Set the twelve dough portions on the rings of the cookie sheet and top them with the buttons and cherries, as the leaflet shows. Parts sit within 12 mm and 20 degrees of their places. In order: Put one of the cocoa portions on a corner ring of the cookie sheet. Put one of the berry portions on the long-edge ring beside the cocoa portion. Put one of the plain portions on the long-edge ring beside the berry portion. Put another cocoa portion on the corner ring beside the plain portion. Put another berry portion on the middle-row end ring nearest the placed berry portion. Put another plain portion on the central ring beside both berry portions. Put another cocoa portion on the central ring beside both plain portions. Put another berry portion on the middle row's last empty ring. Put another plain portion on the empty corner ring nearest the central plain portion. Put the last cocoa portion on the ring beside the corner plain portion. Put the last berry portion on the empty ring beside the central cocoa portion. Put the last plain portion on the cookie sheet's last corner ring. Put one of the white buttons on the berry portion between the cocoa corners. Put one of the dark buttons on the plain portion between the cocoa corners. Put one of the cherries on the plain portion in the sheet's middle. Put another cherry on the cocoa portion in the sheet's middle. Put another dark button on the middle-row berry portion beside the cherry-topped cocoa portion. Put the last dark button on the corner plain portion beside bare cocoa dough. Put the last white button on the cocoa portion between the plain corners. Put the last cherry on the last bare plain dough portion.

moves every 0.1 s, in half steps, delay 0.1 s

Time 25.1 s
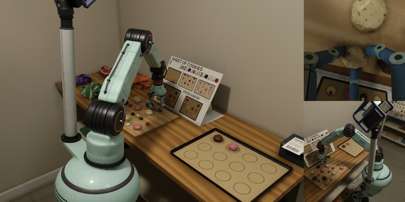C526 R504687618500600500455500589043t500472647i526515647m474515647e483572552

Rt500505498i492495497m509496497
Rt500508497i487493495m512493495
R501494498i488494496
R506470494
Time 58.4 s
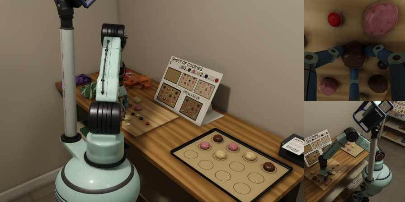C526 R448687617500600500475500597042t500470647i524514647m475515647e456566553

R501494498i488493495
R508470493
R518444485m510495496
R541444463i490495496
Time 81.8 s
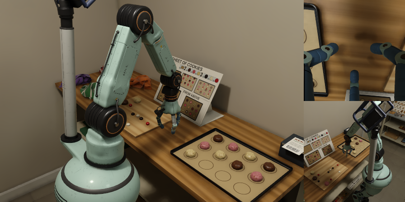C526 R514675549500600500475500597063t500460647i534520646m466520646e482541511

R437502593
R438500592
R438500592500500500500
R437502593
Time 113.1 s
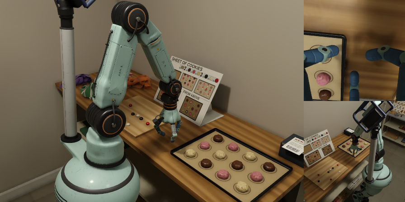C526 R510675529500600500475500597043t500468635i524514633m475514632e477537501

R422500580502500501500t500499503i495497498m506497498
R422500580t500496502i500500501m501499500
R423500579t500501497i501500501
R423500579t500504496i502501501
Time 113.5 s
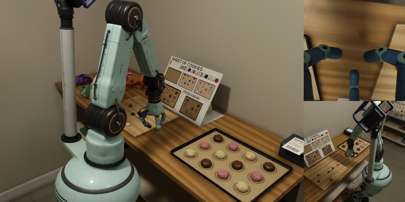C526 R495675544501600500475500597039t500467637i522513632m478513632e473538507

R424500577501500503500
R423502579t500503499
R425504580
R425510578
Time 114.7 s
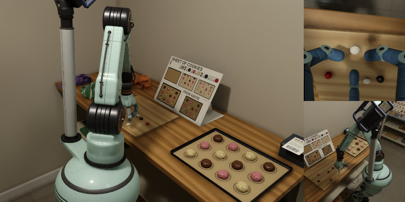C526 R463681575500600500475500597037t500473633i523513633m477513632e465545528

R501538503
R499540502i496498500m504498500
R500532500t500503500i496497500m504498500
R500522500t500503500i496497500m504498500
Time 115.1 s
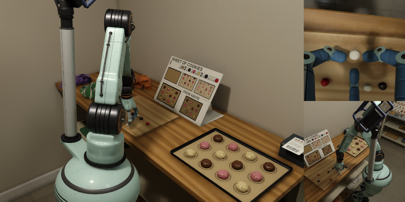C526 R463688576500600500475500597029t500478633i520511633m481511633e466550535

R500514500t500503500i496497500m504498500
Rt500504500i495498500m504497500
Rt500504500i495498500m504497500
R500500500t500504500i495498500m504497500
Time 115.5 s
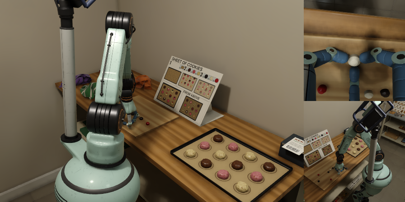C526 R463691576500600500475500597019t500481633i515508633m485508633e466551536

Rt500499500i500499500m505498500
Rt500501498i497498498m503499498
Rt500503497i495497496m504498496
R501496498t500503498i496498497m502499497
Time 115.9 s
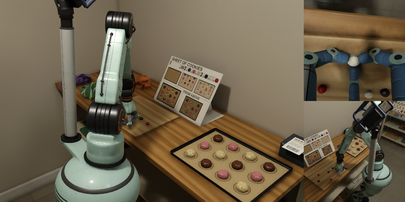C526 R463691576500600500475499597016t500482632i514507633m487507633e466551536

R506472497
R518448492m502499499
R547446480
R576460469
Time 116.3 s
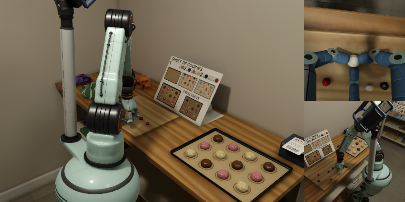C526 R466683575500600501475499597016t500482632i513508632m487507632e467546528

R594478462m503498498
R596492462i496498498m504498498
R596498462t500503499
R598500458
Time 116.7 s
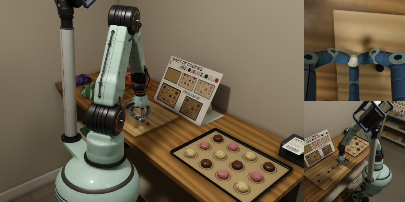C526 R486679566499600501475499597016t500482632i513508632m487507632e475543520

R598502458i496497497
R597502460
R600500459498500499500
R600500459
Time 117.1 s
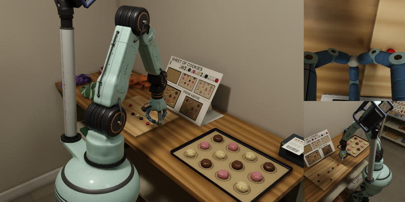C526 R507679557499600501475499597015t500483632i513508632m487507632e483544516

R599502461
R599502461
R597502460
R600502459
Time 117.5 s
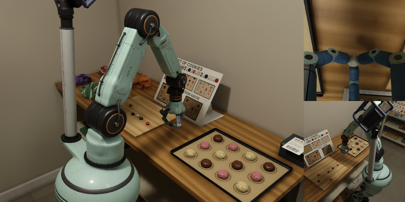C526 R529679549499600500475499597015t500483632i513507632m487507632e493547514

R600502459
R598502458
R597502460
R596502462501500498500
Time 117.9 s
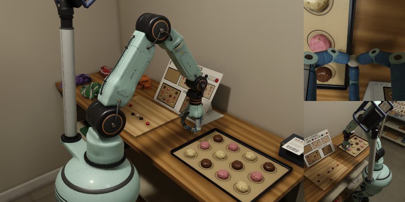C526 R551679540499600500475500597015t500483632i513507632m487507632e503552511

R596500462
R597500460
R597504460
R597510460
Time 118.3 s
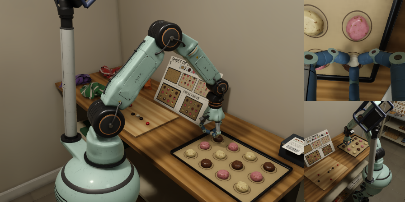C526 R572679531499600501475499597015t500483632i513507632m487507632e514559507

R585518465
R573528471
R546538482
R518540492
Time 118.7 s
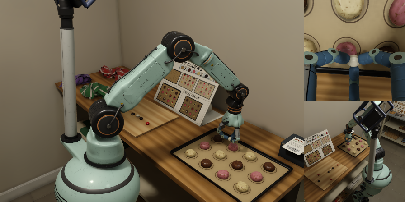C526 R589684524499600500475499597015t500483632i513507632m487507632e525569505

R503522499
hold
hold
R500504500t500502499i497498498m503498498
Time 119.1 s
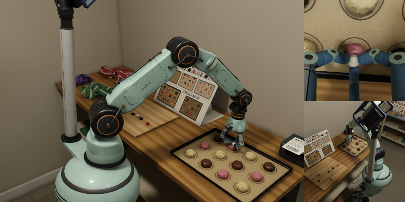C526 R590688523500600500475500597015t500483632i513507632m487507632e526571505

Rt500501499i499499499m501499499
Rt500499500i501501500m499501500
R500498500t500497500i503502500m497502500
R500486500t500495500i504503500m495503500
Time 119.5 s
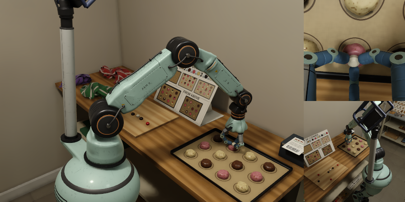C526 R590688523500600500475500597018t500481632i514508632m486508632e526571505

R495472504t500488501i510506500m490506500
R473460515t500493500i508505500m492505500
R449460531i506503500
R428472545
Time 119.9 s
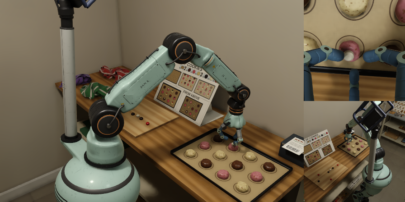C526 R585681527500600500475500597037t500473633i523513632m477513632e520564506

R417488552
R410496556
R410500556499498502500
R410500556
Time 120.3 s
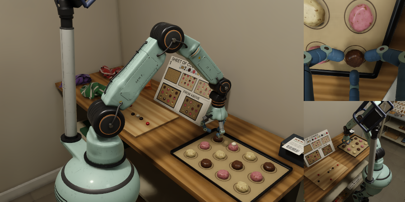C526 R566680539500600500474500597038t500473632i523513632m477513632e509557511

R410500556
R408500555
R410498556502498501500
R410498556
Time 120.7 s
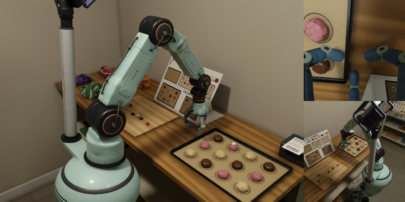C526 R546679551501600500473500596038t500473632i523513632m477513632e499552516

R411500554499498502500
R411500554
R410500556
R410500556502498501500
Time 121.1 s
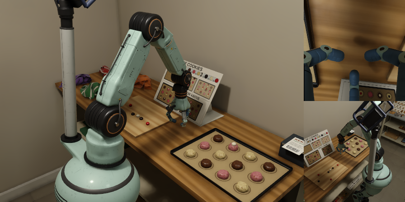C526 R526679563500600500473501596038t500473632i523513632m477513632e491549521

R411500554
R410500556501498503500
R413500555
R413500555
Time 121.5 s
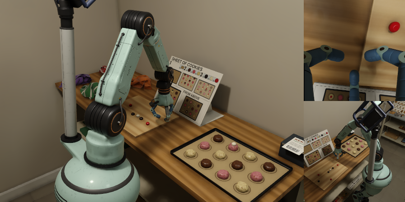C526 R506679575500600500471500596038t500473632i523513632m477513632e483549526

R410502556502498501500
R411506554
R416510554
R429518546
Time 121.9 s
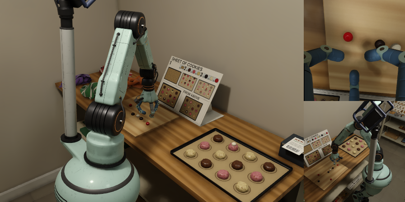C526 R487680587500600500471500596038t500473632i523513632m477513632e475551533

R450522532
R473516515
R493506505500498500500
hold
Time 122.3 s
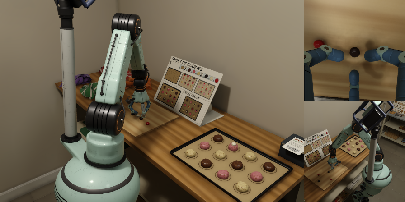C526 R480684591500600500470500595038t500473632i523513632m477513632e472553538

hold
R500518500t500506500i496498500m504498500
R501534498
R501534498i496498500
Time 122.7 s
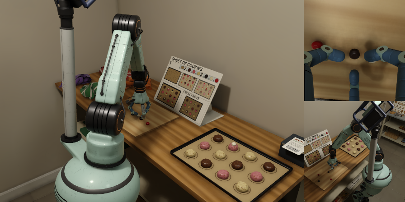C526 R480687591500600500470500595032t500477632i521512632m479512632e473555540

R500526500t500503500i496498500m504498500
Rt500502500i496498500m504498500
R500504500t500502500i496497500m504498500
Rt500503500i496497500m504498500
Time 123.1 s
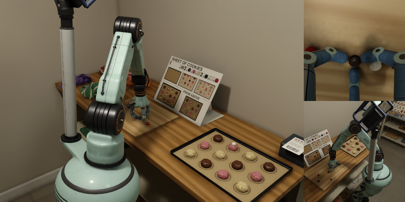C526 R480691591500600500470500595023t500480632i517510632m483510632e473557542

R500500500t500503500i496497500m504497500
Rt500504500i496498500m504497500
Rt500504500i496498500m504497500
Rt500500499i498499499m501499499
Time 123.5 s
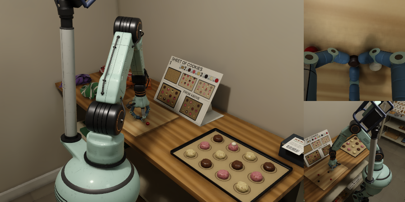C526 R480691591500600500470500595016t500483633i514508633m486508633e473557542

Rt500501498i496498497m504498497
R500496500t500502497i495498496
R507472495i496498497
R518446487t500502499
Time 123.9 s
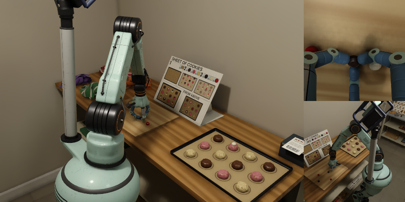C526 R480688591500600500470500595016t500483632i513507632m486508632e473556540

R544446469
R570460452
R582480442
R588492439
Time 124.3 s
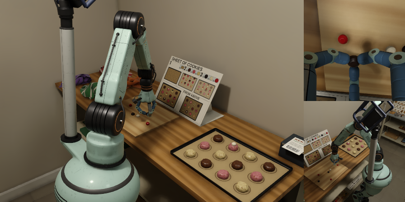C526 R494679582500600500470500595016t500483632i513507632m486508632e478549530

R588498439500500500500
R588500439
R589500437
R588500439
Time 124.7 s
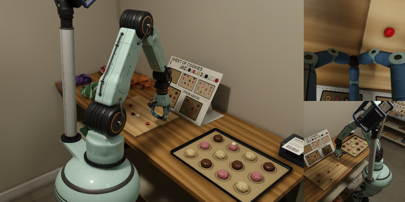C526 R513679568499600501470499595016t500483632i513507632m486508632e486548523

R587500441
R586502442
R587502441
R589500437
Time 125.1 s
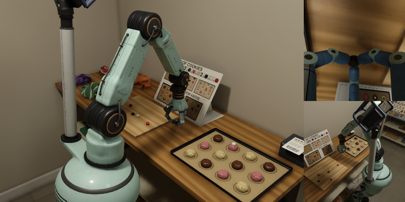C526 R532679555499600501470499595016t500483632i513507632m486508632e494549517

R588500439
R587502441
R587502441
R587500441
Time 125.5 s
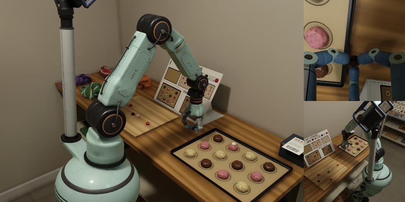C526 R554680540500600500470499595016t500483632i513507632m486508632e502552512

R588500439500500500500
R588502439
R588502439
R588500439
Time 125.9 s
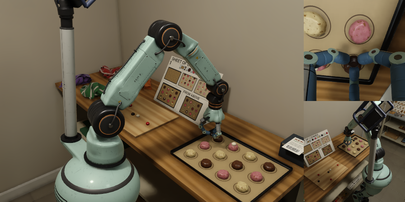C526 R571680528499600501470499595016t500483632i513507632m486508632e512557507

R588500439
R588502439
R587504441
R585508441
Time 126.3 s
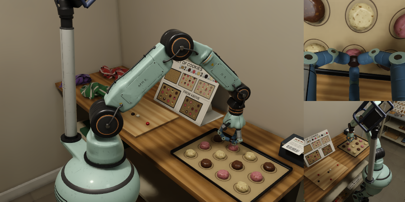C526 R590680515499600500470499595016t500483632i513507632m486508632e523566501

R577518446
R565528456i497498498m504498497
R541538470
R516538488
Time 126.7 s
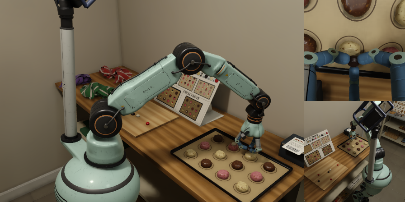C526 R604686505499600500470499595016t500483632i513507632m486508632e532577496

R504524497
hold
hold
hold
R499500502t500501500
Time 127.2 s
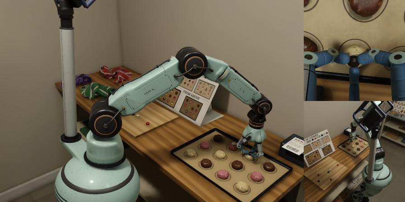C526 R605689505499600500470500595016t500483632i513507632m487508632e533578496

Ri499500500m501499500
Rt500499500i501501500m499501500
R500498500t500497500i503502500m497502500
R500488500t500494500i504503500m496503500
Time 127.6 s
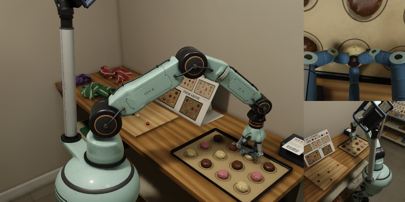C526 R604688505500600500470500595018t500482632i515508632m485508632e533578496

R496474503t500490501i510506500m491505500
R473462512t500493500i508505500
R444458527t500496500
R419470540
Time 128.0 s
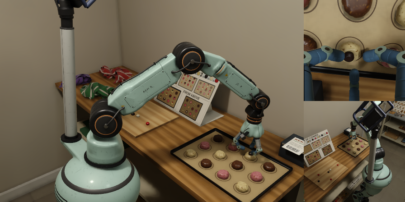C526 R598681508500600500470500595037t500473632i523513632m477513632e527570497

R405488548
R403498552
R402500554
R404498555
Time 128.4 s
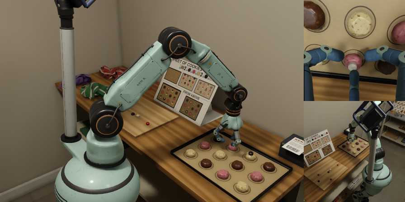C526 R578680519500600500470500595038t500473632i524513632m476513632e515559503

R403498556
R407498558
R408500559
R408500559
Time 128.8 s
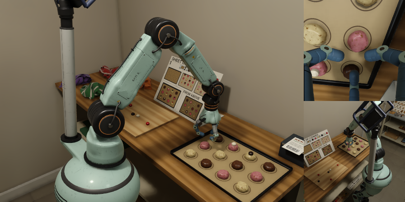C526 R557680532500600500470500595038t500473632i524513632m476513632e504552508

R407500561
R409498562
R409498562
R410500560
